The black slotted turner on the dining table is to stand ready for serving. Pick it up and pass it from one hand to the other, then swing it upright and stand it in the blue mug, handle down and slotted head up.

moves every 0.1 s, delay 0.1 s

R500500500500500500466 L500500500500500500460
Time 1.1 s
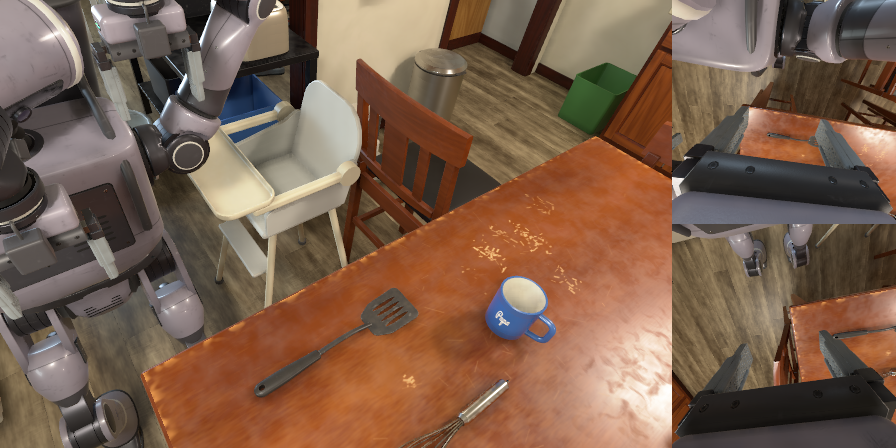C548 R430615323499600501582500557094e362574303 L448589382499600500582501557094e471568441

R504502500502503500500 L504503498500497501460
R510506500504507499500 L510508495500493503460
R517511499506510499500 L517513492501489504500
R523514499508513499500 L522517489501486506500
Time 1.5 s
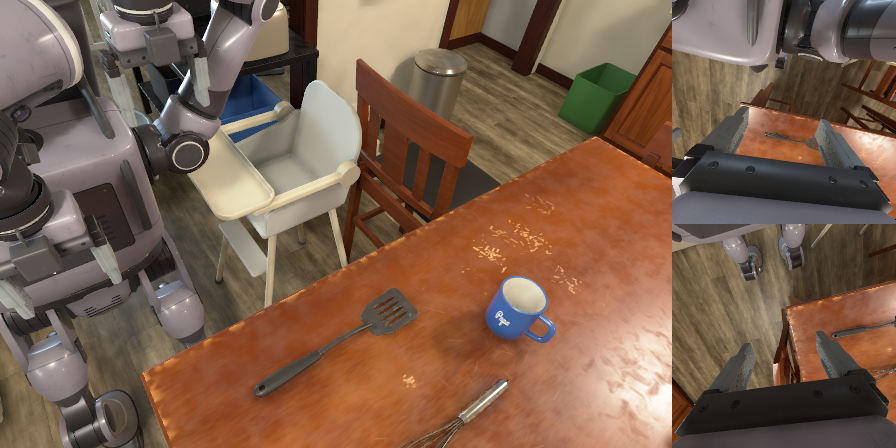C548 R433617323501600505586497551070e363575303 L451591381496600500578503563079e472569441

R525515500509516499500 L524519487501485506486
R526515500510516498500 L524520487501484506500
R526516500510516498500 L523519487500483506500
R526516499509516498500 L524519487500483506500
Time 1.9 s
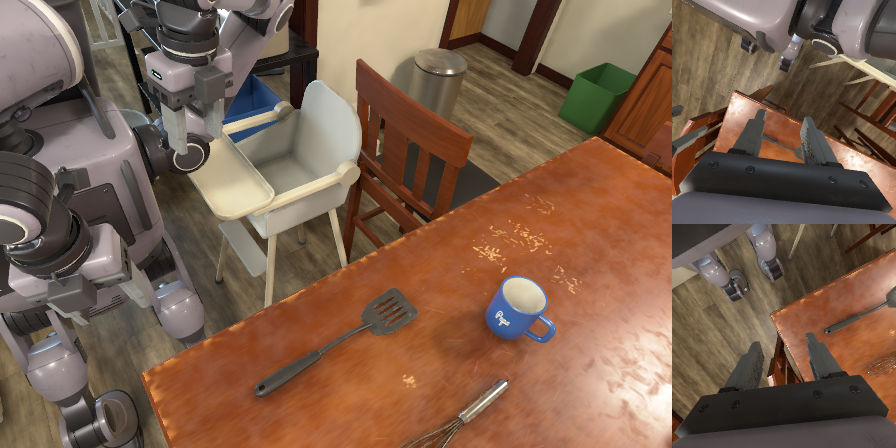C548 R444624322505598518595489529060e370580301 L461599375487599501560507580050e478572440

R526516499509516499500 L525519488501484506500
R526517499510516499500 L525519487501484506500
R526517500510516498500e511512498 L524518486500484507500
R525517500509516498500 L524518487500484507500
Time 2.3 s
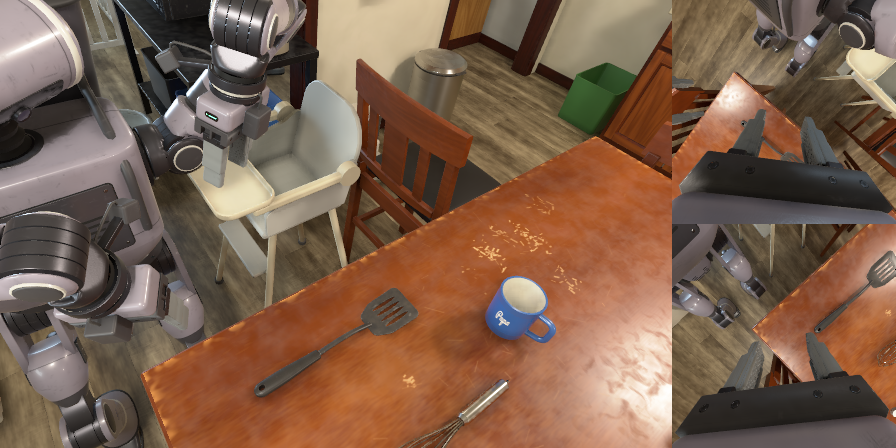C548 R456631321513595530599485503060e376587299 L471608369477597498537510592050e483575439

R524517500509516498500 L524519487501484506500
R524518500509516498500 L524519487501484506500
R524518499509516498500 L524519486500484506500
R523518500510516498500 L525519487500484506500
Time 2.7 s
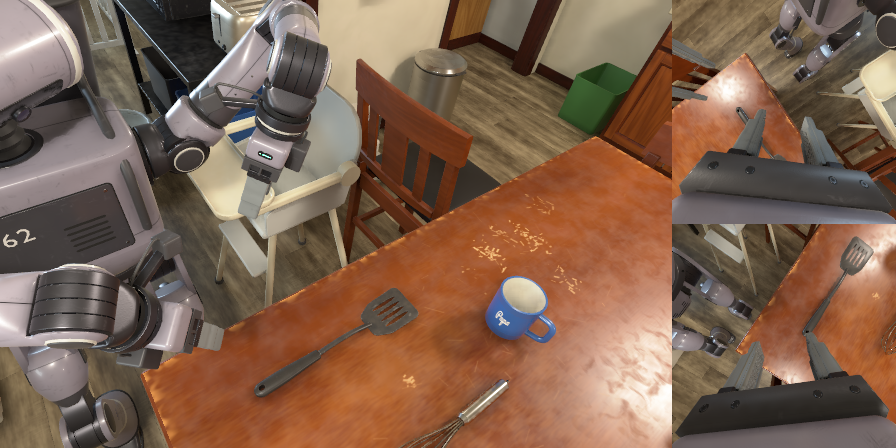C548 R466639321524589538596484477060e380592298 L482616362468595493512511599050e488578436

R522518500510516498500 L525519487501483506500
R521519500509516498500 L524519486501483506500
R520520501509516498500 L524518486501484506500
R518520501509516499500 L525518486500484506500
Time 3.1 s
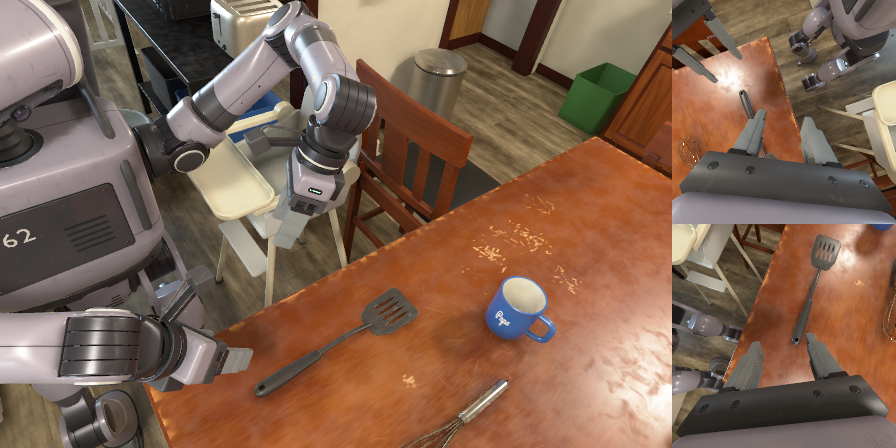C548 R476647321537583543587486452060e383599296 L492625356462592486486509599050e492581433

R517520501510516499500 L525519486500484506500
R516521501510516498500 L525519486501484506500
R514521501509516498500e500509496 L525519486501484506500
R512521501509516498500e500507497 L525518486500484506500
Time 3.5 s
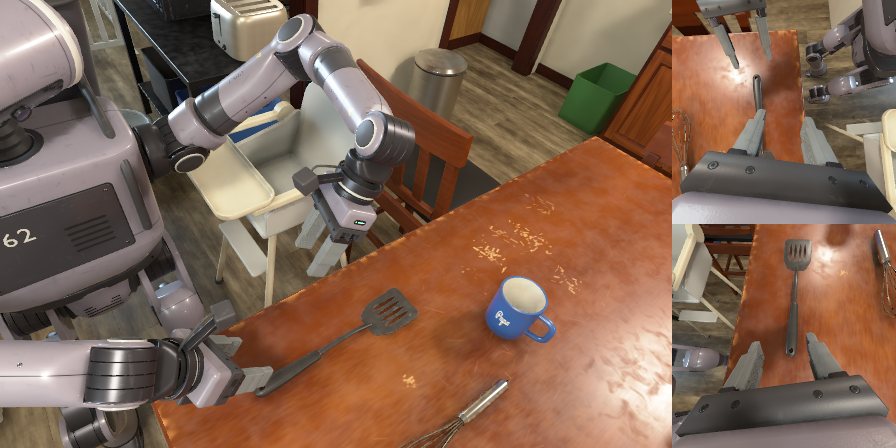C548 R483656321549575544572493431060e384605294 L503633349458588478462505592050e496584428

R510521502508513498500 L522516488500485505500
R508520502506509499500 L518514490501488504500
R504514501503506500500 L511509493500492503500
L505503497
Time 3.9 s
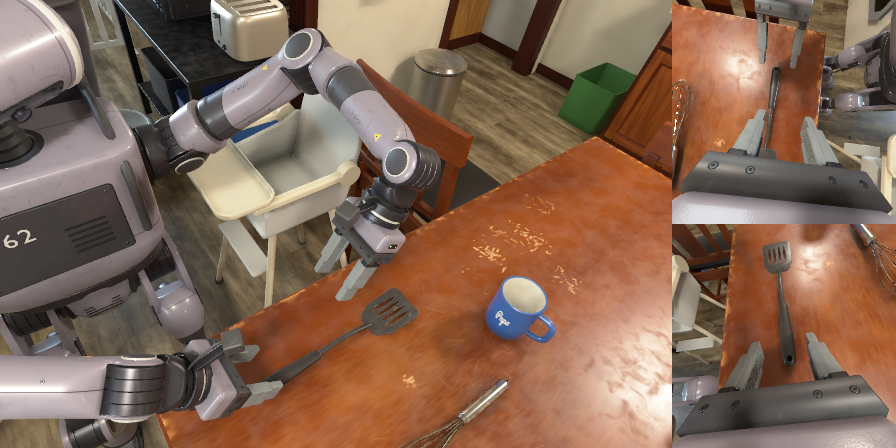C548 R487665322558570542558500419060e385610293 L512640344457585471444500583050e499588423

R500500501 L501500500
hold
hold
R503505501
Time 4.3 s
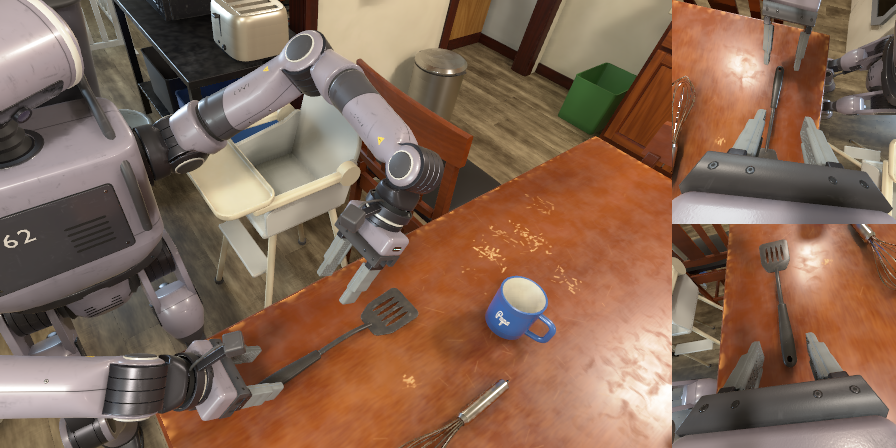C548 R488666322559570541557500418060e385610293 L512640344457585469443500582050e499589422

R507514504
R509520506
R509520505
R506517503
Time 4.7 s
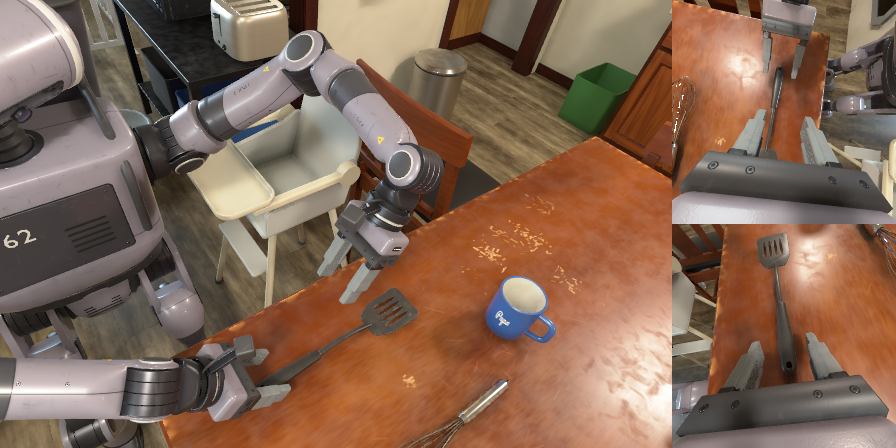C548 R491672323559570541557500418060e388614294 L512640344457585469443500582050e499589423

R503513502
R501508500
hold
R500500500
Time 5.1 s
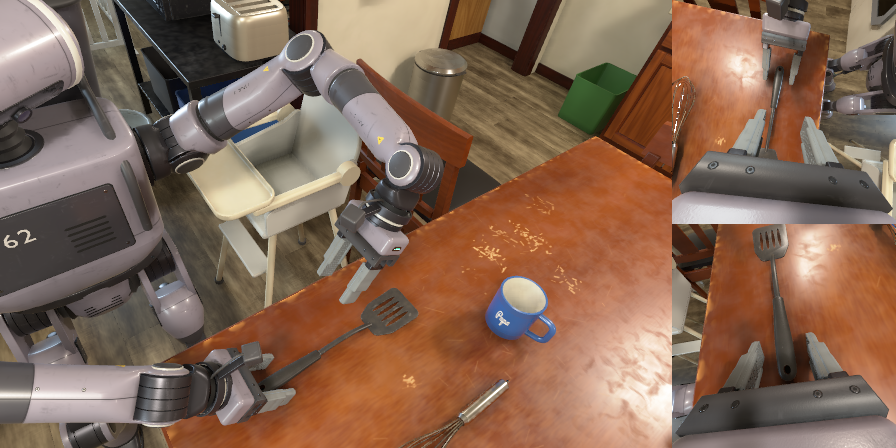C548 R492677324559570541557500418060e390618296 L512640344457585469443500582050e499589423

hold
R500500500500500500460
R500500500500500500460
R500500500500500500460
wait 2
R500500500500500500461
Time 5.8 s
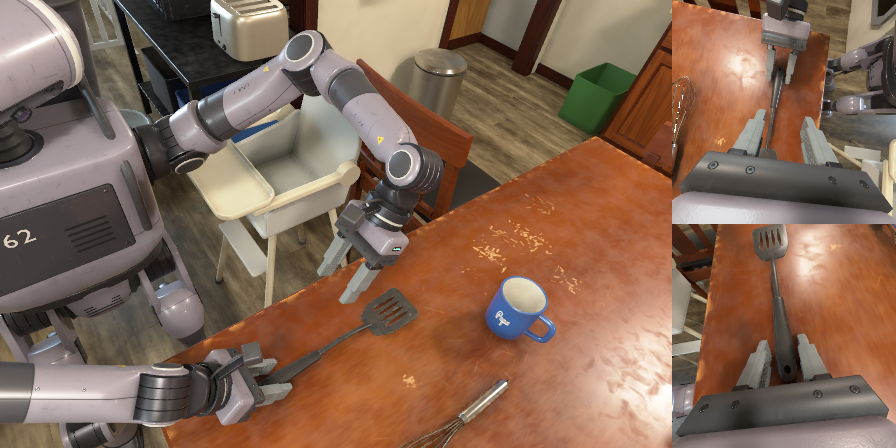C548 R492677324559570541557500418025e390618296 L512640344457585469443500582050e499589423

hold
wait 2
R499490500
R498474500
R495459499
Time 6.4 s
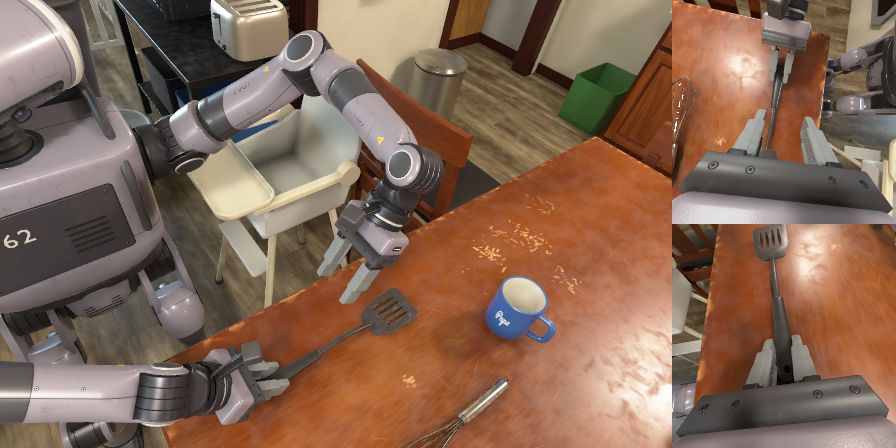C548 R492675324559570541557500418024e390617296 L512640344457585469443500582050e499589423

R490452499
R485452499e482467495
R481458498e479468494
R484472498
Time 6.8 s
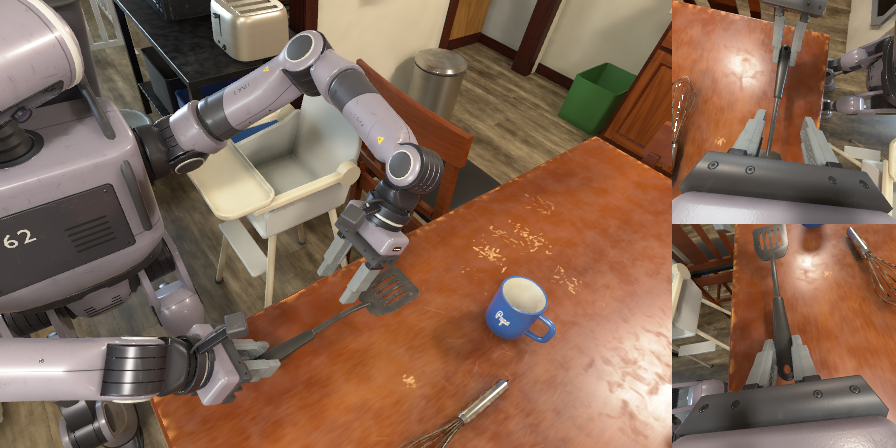C548 R488656324559570541557500418024e384604295 L512640344457585469443500582050e499588423

R493489500
R499499501
hold
R500499499500500499500
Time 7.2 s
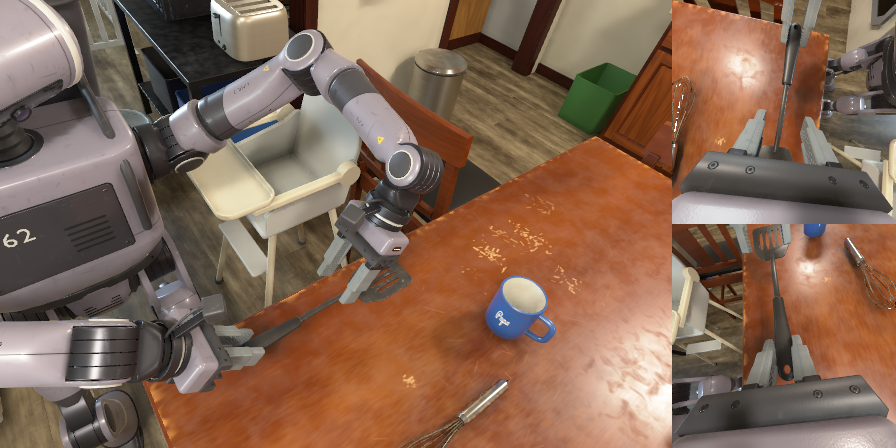C548 R483649323558570541557500418024e380599294 L512640344457585469443500582050e499588423

L497506497
L492518492501500502500
L489524489
L490523490
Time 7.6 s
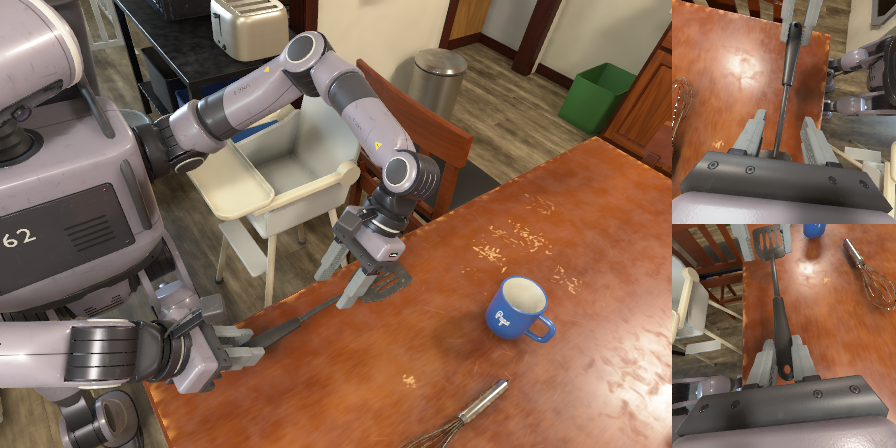C548 R483649323559570541557500418024e380599293 L510644342456584470443499582050e500589421

L493515494
L497506497
L499501499
L500500500500500501460
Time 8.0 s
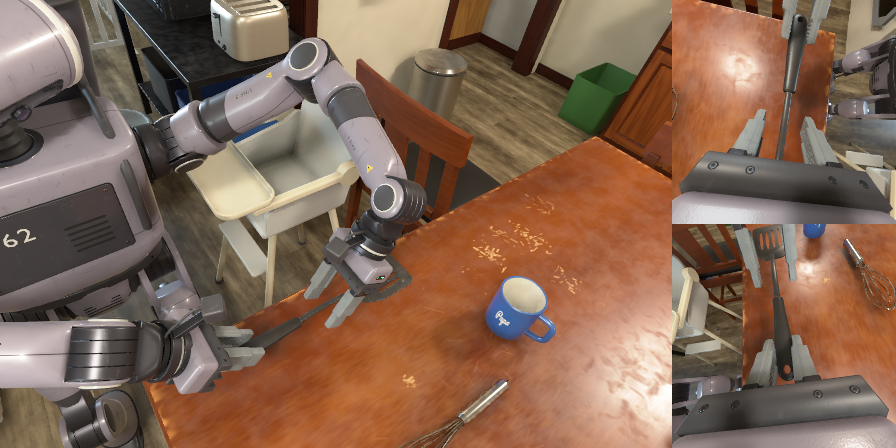C548 R483649323559570541557500418024e380599293 L507650339455584470443498582050e501590419

L500500501500500501460
L500500500500500500460
hold
L500500500500500500468
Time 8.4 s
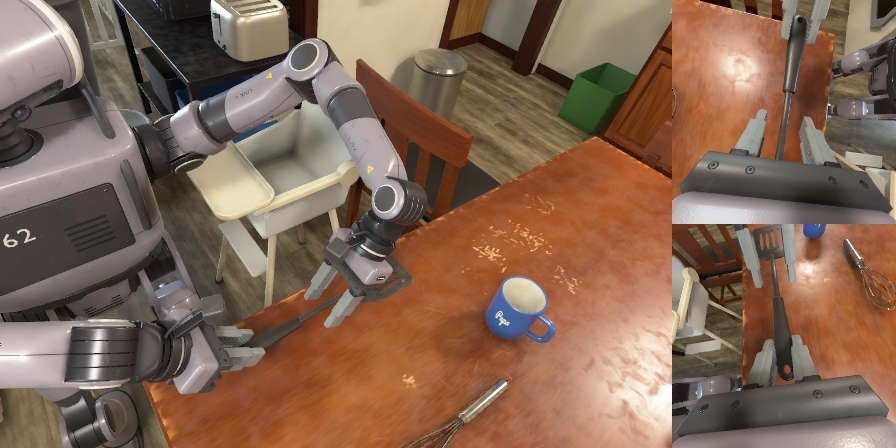C548 R483649323559570541557500418024e380599293 L507650339454584470443498582032e501590419

hold
hold
hold
hold
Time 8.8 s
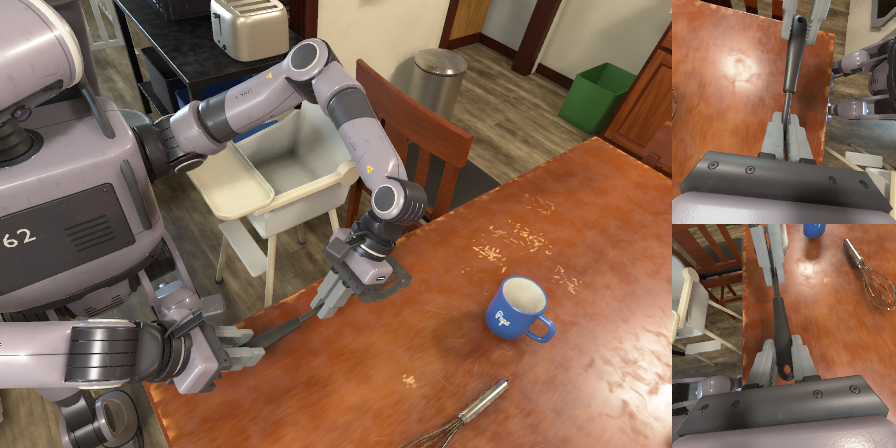C548 R483649323559570541557500418024e380599293 L507650339455584470443498582009e501590419

hold
hold
hold
R500500500500500500536
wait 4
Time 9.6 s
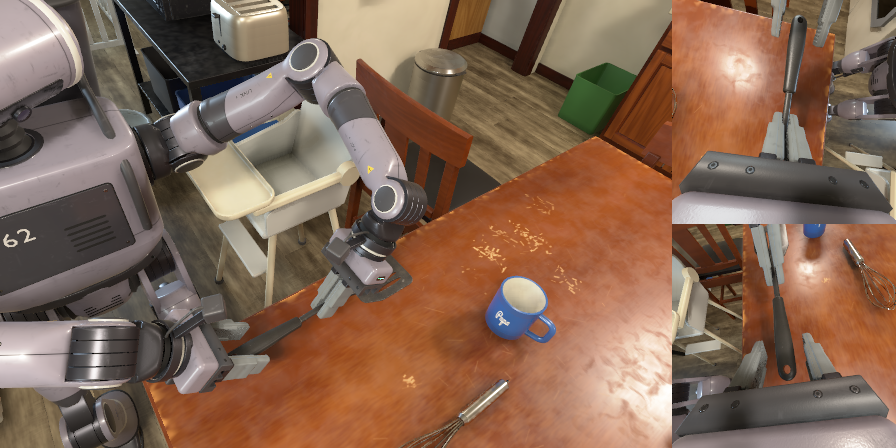C548 R483649323559570541557500418060e380599293 L507650339454584470443498582008e501590419

hold
R498498499 L501498501500500499500
R492492495 L507493502502501495500
R484484489 L514488503504502491500
R474478483 L521483504506503488500
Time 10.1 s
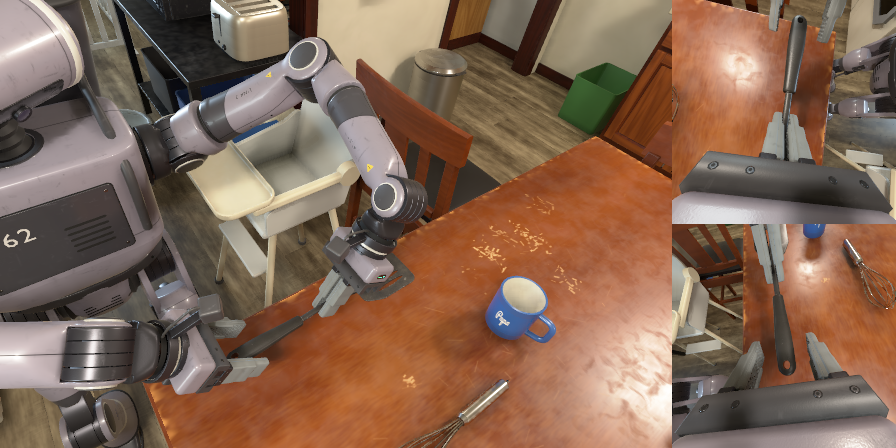C548 R482647322559570541557500418060e378598293 L509649340457586471443499582008e500589419

R468476480 L526480506507503485500e494492491
R464478480 L528479507507503484500e498497493
R464482482 L529480508507503484500e500499493
R468486484 L530480507507503484500e500500491
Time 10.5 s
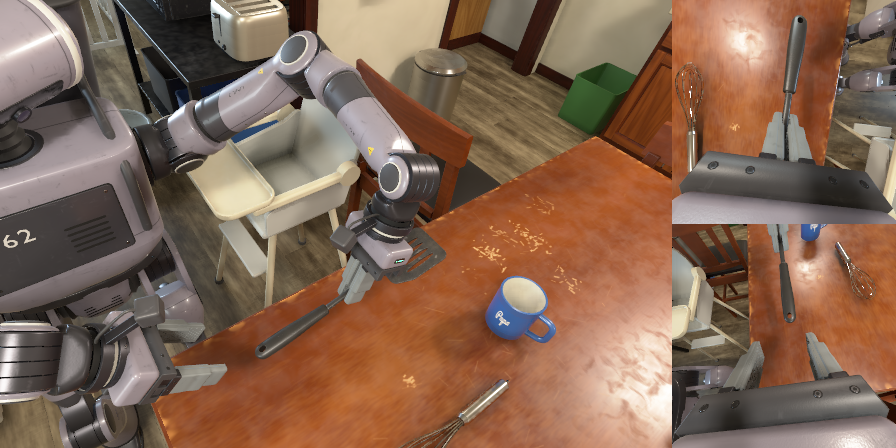C548 R469638315559570541557500418060e364592287 L519641342475595481447503585008e498586415

R476491488 L531480507507504484500e500500490
R487496494 L531481508507504484500e500499489
L532481508507503484500e499498489
L532482507507503484500e497497488
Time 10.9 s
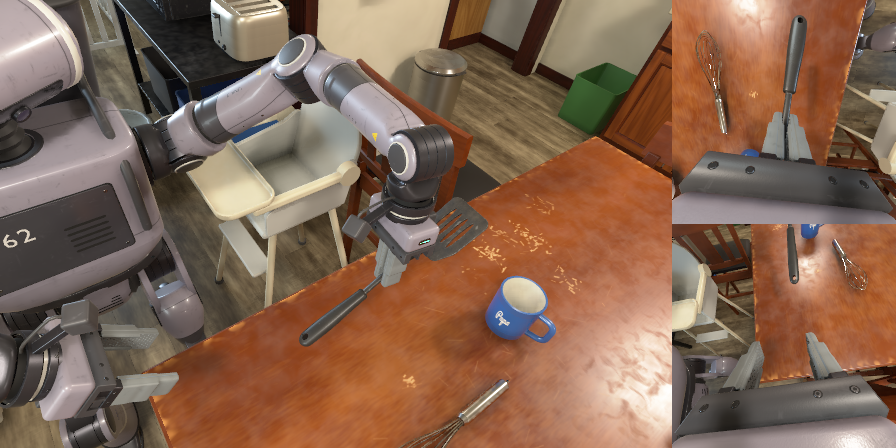C548 R458633310559570541557500418060e353589284 L533632344499600491454507589008e498586411

L531482507507503484500e498498488
L531482507507503484500e499500490
L532482507507503484500e498499490
L532484507507504484500e500500492
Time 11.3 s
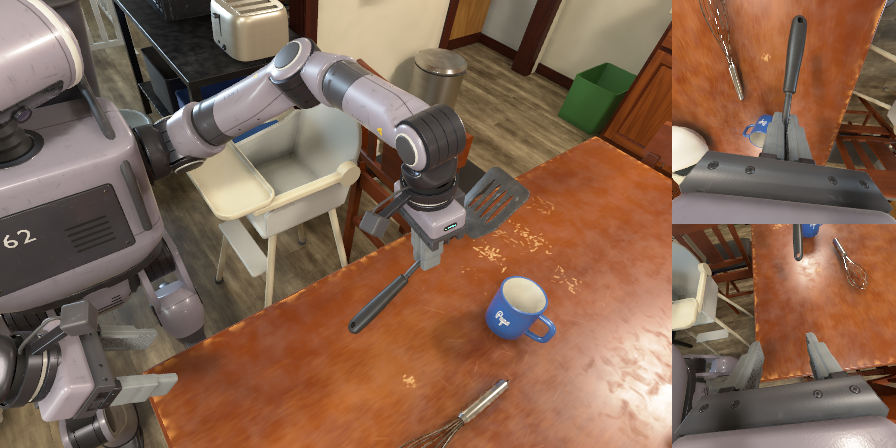C548 R458633310559570541557500418060e353590284 L547624347523597500460509591008e497585406

L531484507507504484500e500501494
L530485506507503484500e500502495
L530486506507503484500e502503496
L529487506507503484500e502503498
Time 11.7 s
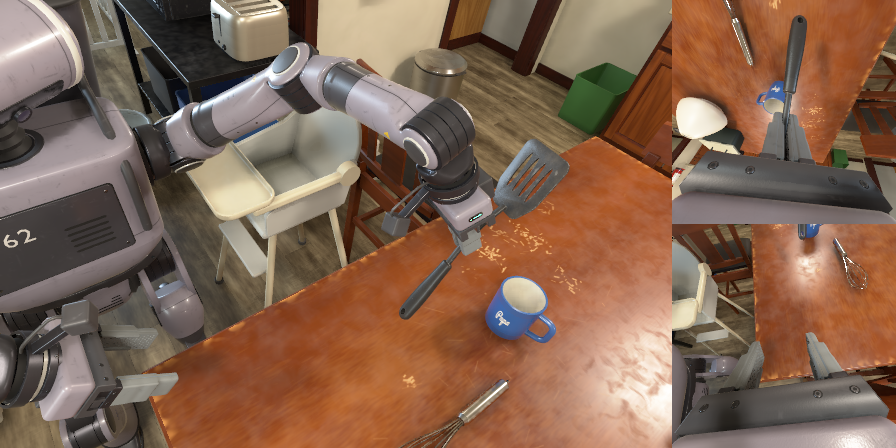C548 R458633310559570541557500418060e353590284 L561618349546588508468509594008e496586403

L529488507507503484500
L528490506507504484500e502503502
L526491505507504484500e504505504
L525492505507503483500e504505504
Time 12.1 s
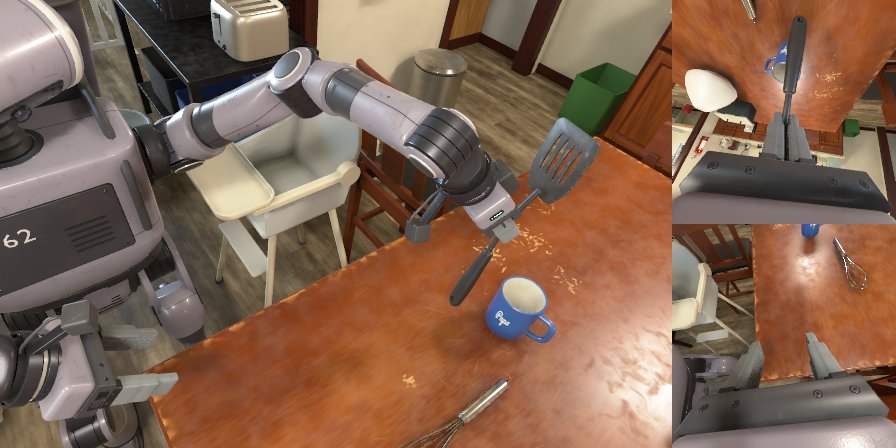C548 R458633310559570541557500418060e353590284 L574612351567573512475506597008e497587403

L524493505507503483500e503503504
L523495505507503484500e503503505
L521496504507504485500
L518499503506503488500
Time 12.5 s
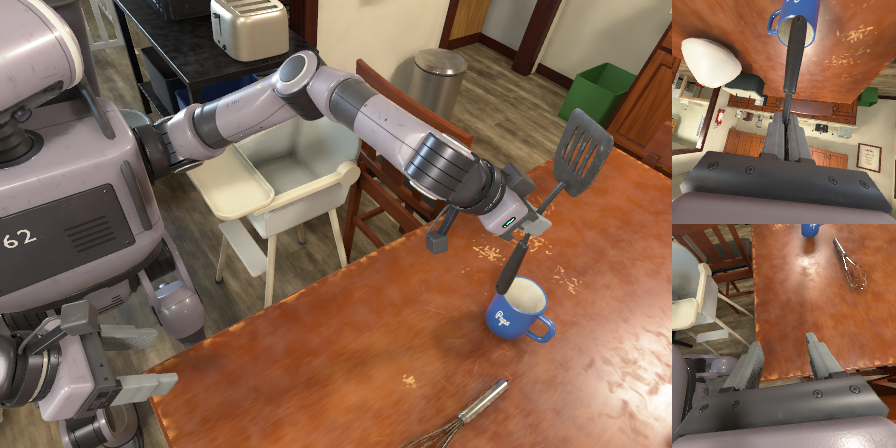C548 R458633310559570541557500418060e353589284 L585610353584553515481503598008e499589404

L514501502504502492500
L508501501502501496500
hold
hold
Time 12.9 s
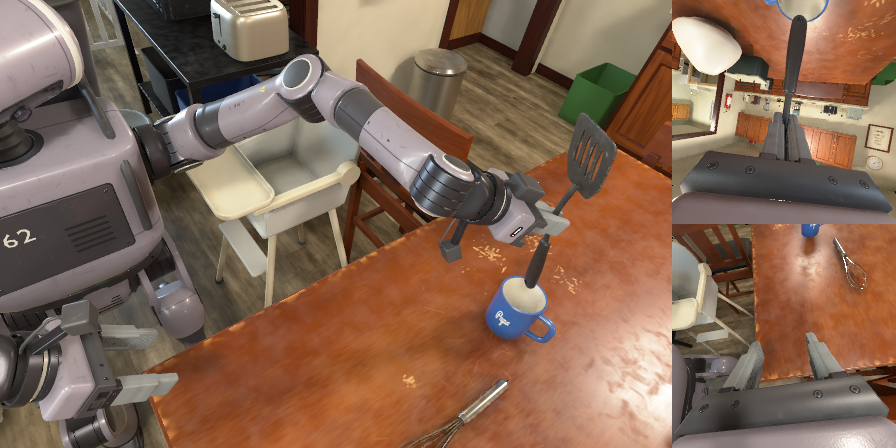C548 R458633310559570541557500418060e353589284 L591610354590540514485499599008e500590405

L499502500500500499500
L497512497500500496500
L495524495501500493500
L494533495502500491500
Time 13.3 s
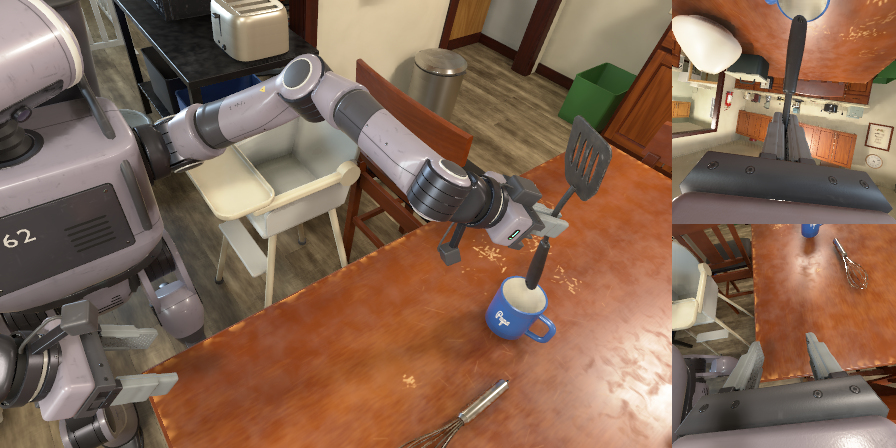C548 R458633310559570541557500418060e353589284 L591612353591538514485499599008e500590405

L493536497502500489500
L493536498502500488500e507513497
L493535498503500489500
L495531498502500491500
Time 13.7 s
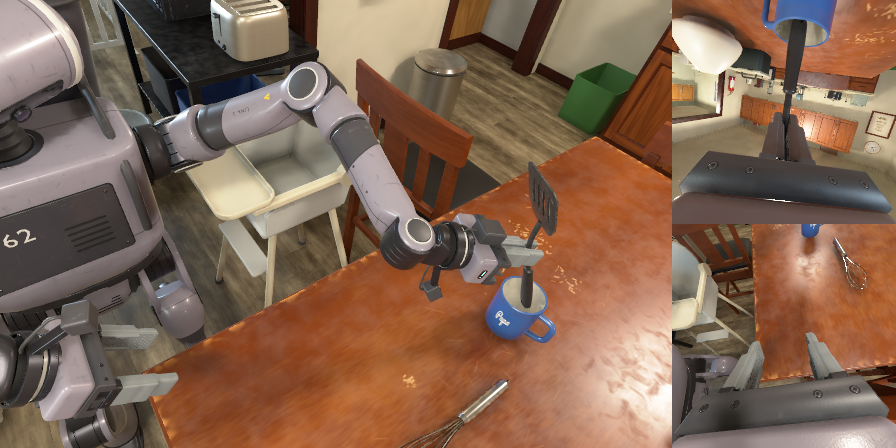C548 R458633310559570541557500418060e353590284 L588627352596522515485500599008e502594405

L496525498501500492500
L497518500501500494500
L498512500501500496500
L499506500
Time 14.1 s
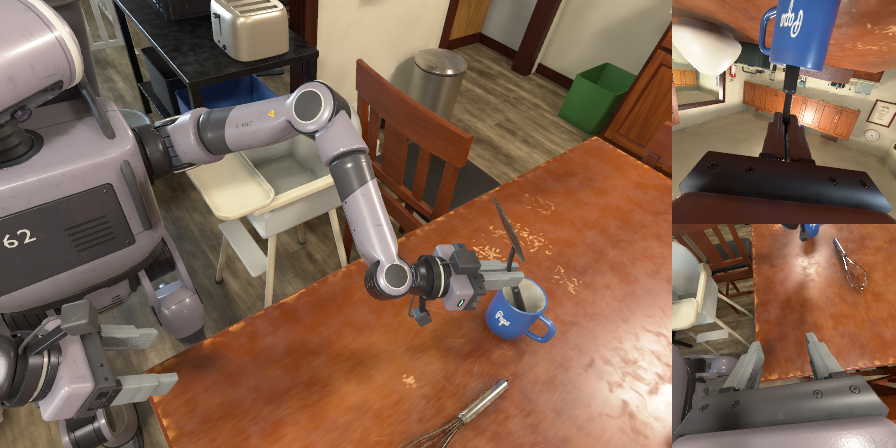C548 R458633310559570541557500418060e353589284 L586639352598510515485499599008e504599401

hold
hold
hold
L497502502
L495505503
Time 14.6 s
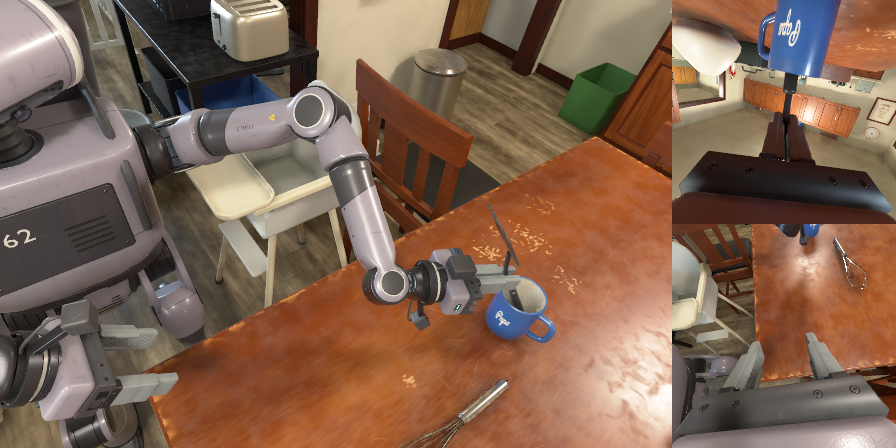C548 R458633310559570541557500418060e353589284 L586641352598509515485499599008e504600400

L496504503500499500500
hold
hold
L500500500
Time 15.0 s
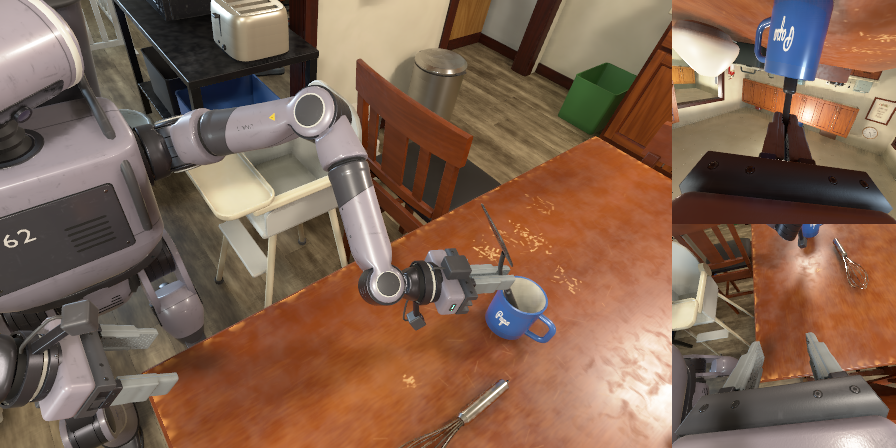C548 R458633310559570541557500418060e353590284 L584642353598509516484499599008e504600400

L500500500500500500540
L500500500500500500540
L500500500500500500540
L500500500500500500540
L500500500500500500540
L500500500500500500515
L498500499
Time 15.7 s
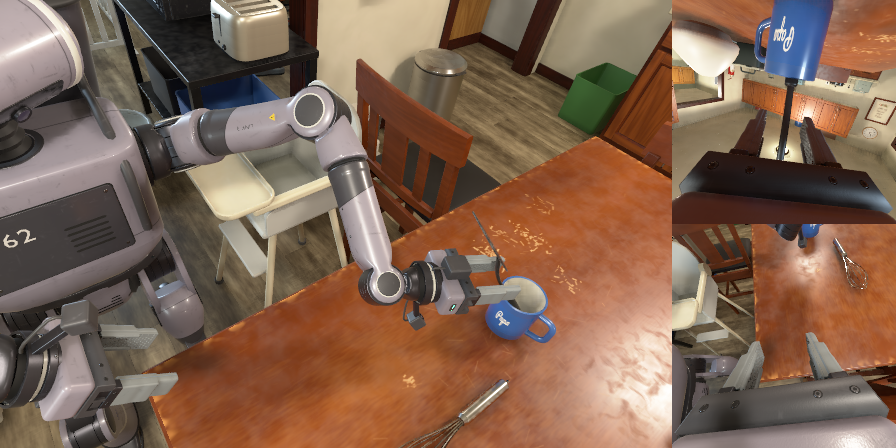C548 R458633310559570541557500418060e353590284 L584642353598509516484499599048e504600400

L486499497
L471496494e497492503
L460493492e495489502
L455492491e493487499
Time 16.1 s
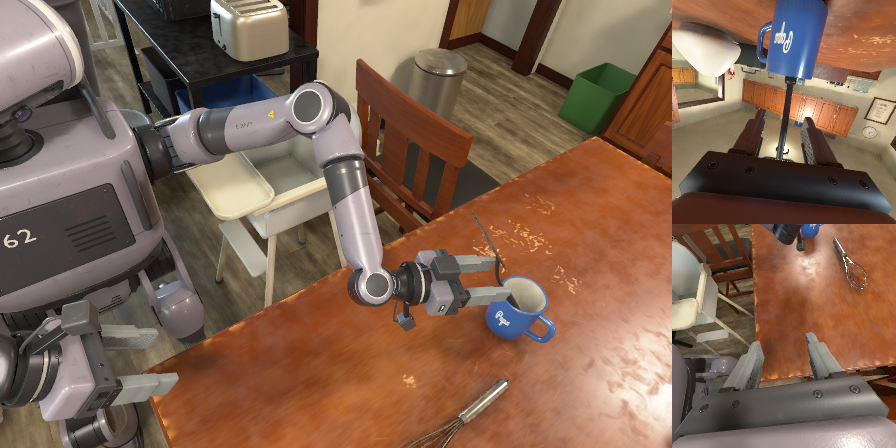C548 R458633310559570541557500418060e353589284 L578641352598509516484499599050e503598401

L453490489e492486496
L454489490e492488495
L459489492e497495498
L467490494e499499499
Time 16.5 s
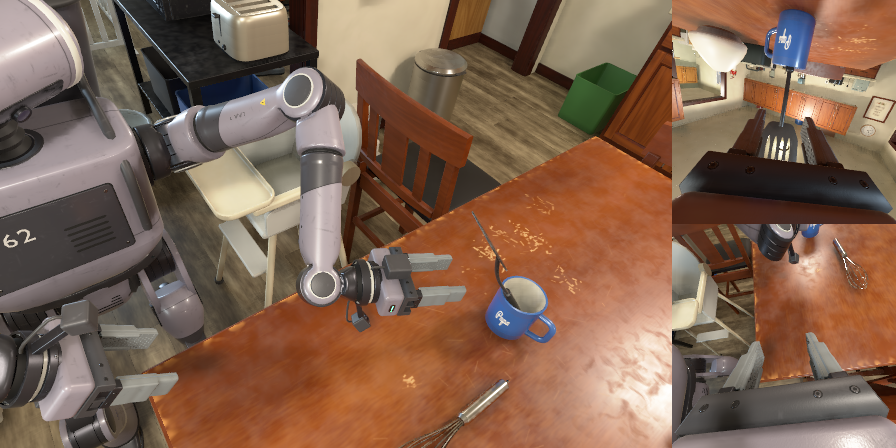C548 R458633310559570541558500418060e353590284 L558637349598509516484499599050e500592400

L482495497
L494498498
hold
hold
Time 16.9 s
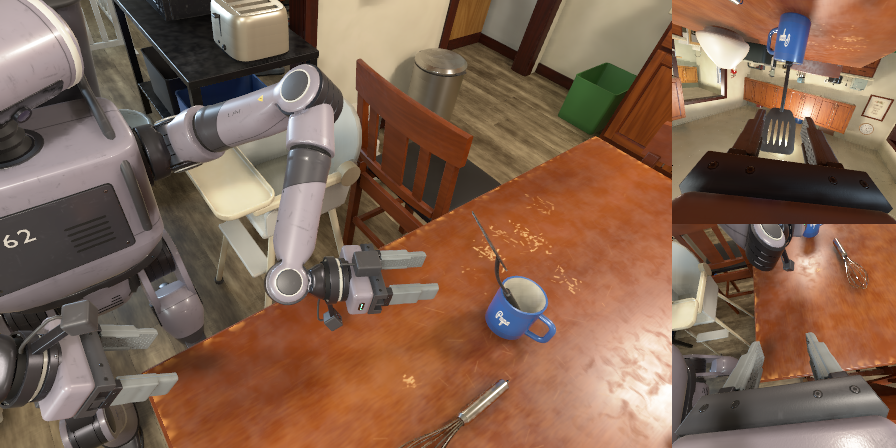C548 R458633310559570541558500418060e353590284 L548634347598509516484499599050e500592400

hold
hold
hold
hold
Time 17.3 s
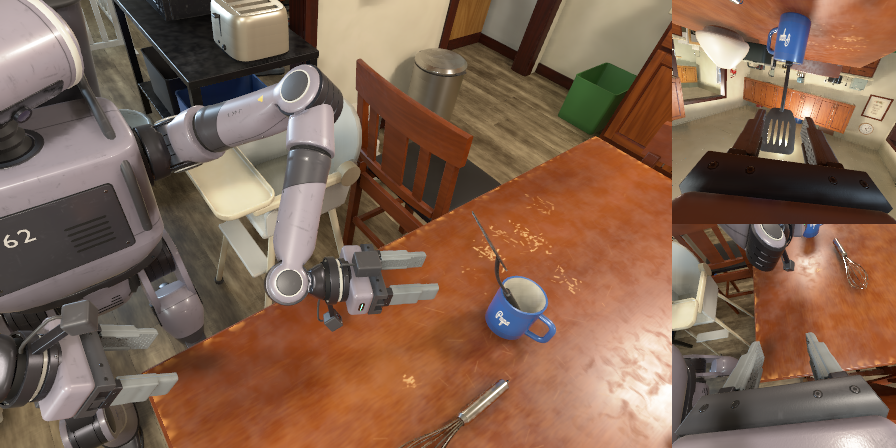C548 R458633310559570541557500418060e353590284 L549634347598509516484499599050e500592399

hold
hold
hold
hold
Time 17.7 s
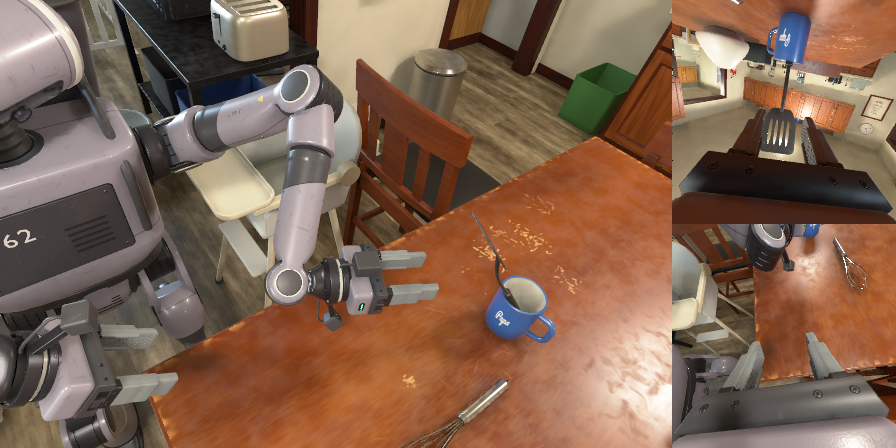C548 R458633310559570541557500418060e353590284 L549634347598509516484499599050e500592399

done
